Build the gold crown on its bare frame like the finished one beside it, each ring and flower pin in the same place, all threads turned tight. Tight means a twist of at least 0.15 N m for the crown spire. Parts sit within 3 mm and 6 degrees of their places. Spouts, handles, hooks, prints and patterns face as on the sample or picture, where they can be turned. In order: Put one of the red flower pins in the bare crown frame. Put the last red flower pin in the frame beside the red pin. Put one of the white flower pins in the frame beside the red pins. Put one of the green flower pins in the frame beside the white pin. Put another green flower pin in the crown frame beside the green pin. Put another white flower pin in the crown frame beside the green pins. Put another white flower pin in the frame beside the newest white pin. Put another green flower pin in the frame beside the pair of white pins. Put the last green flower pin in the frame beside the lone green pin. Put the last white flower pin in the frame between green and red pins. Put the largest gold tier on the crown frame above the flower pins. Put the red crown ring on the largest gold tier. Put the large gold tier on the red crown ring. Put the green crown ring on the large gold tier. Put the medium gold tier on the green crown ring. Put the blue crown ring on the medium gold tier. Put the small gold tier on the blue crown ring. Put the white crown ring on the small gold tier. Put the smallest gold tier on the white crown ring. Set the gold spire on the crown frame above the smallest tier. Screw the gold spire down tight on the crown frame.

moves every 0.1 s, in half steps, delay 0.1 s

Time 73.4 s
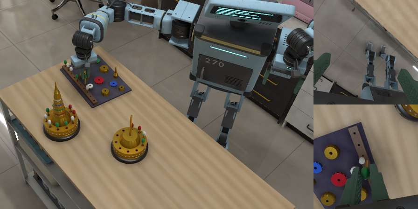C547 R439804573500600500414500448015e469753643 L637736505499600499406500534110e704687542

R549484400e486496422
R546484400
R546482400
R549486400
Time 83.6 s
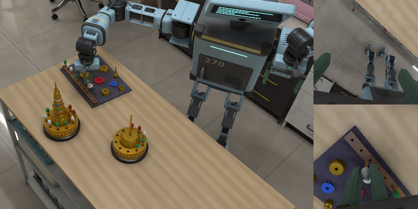C547 R442812574500600500402500482015e470753645 L637736505499600499406500534110e704687542

R542482402500506500500e483506419
R542482402500506500500e488500416
R542480402e492498411
R544482403500504500500
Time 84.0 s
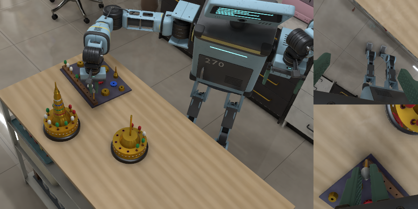C547 R451807553500600501401500486015e467755628 L637736505500600500406500534110e704687541

R542482405499506502500
R542480405497506500500
R544482403498506499500
R544482403500506500500
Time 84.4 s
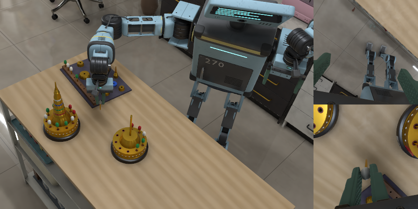C547 R461803532500600500400500490015e467754608 L637736505499600499406500534110e704688542

R542482402
R542482405499504502500
R544482406499506502500
R550482408500506500500
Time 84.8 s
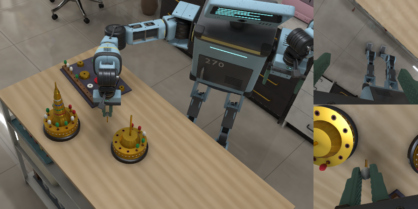C547 R471799510500600500400500494015e474753586 L637736505499600499406500534110e704688542

R557486412500506500500
R569494422499506502500
R575508440499504502500
R562542461
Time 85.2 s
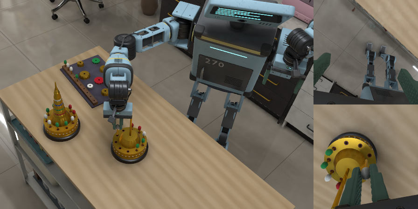C547 R484796491500600501400500499015e486751567 L637736505499600499406500534110e704688542

R541574480500502500500
R519574493
R505552497
R500524500
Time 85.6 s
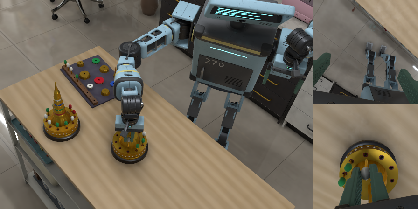C547 R493809486500600501400500500015e491757562 L637736505499600499406500534110e704688541

hold
hold
hold
hold
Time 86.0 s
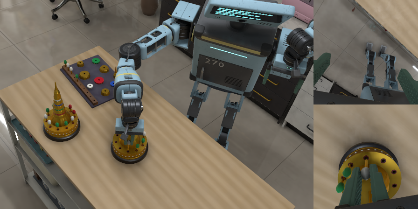C547 R493812486500600501400500500015e491758562 L637736505499600499406500534110e704688542

hold
hold
R499500502
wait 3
R503508500
R503516500
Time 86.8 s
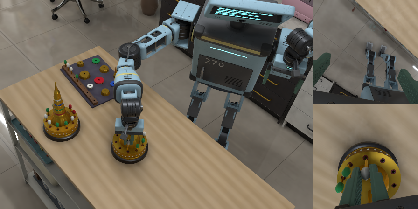C547 R493812486500600501400500500015e490758562 L637736505499600499406500534110e704688542

R503520500
R500520500
R500522500
R500522500
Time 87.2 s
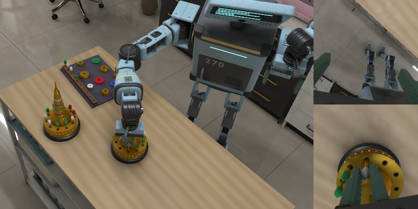C547 R494816486500600501400500500015e491760562 L637736505499600499406500534110e704688542

R500518500
R500514500
hold
hold
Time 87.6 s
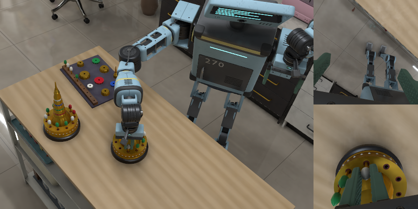C547 R494820486500600501400500500015e491762562 L637736505499600499406500534110e704688542

R500500500498500499500
hold
hold
R500500500500500500511
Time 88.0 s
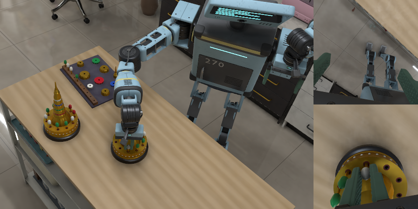C547 R494820486500600500400500500015e490762563 L637736505499600499406500534110e704688542

hold
hold
hold
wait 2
R500482500
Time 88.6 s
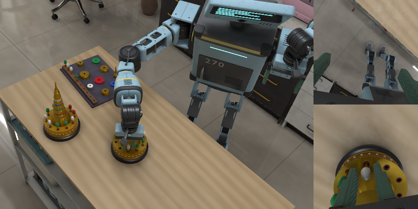C547 R494820486500600500400500500026e490762563 L637736505499600499406500534110e704688542

R500462500e500474497
R497432500
R492410503
R475408510
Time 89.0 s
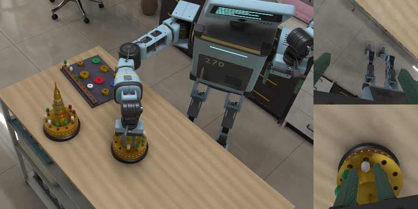C547 R493811486500600500400500500026e490757563 L637736505499600499406500534110e704687542

R456420520500500500503
R435456536
R420488553
R419506567
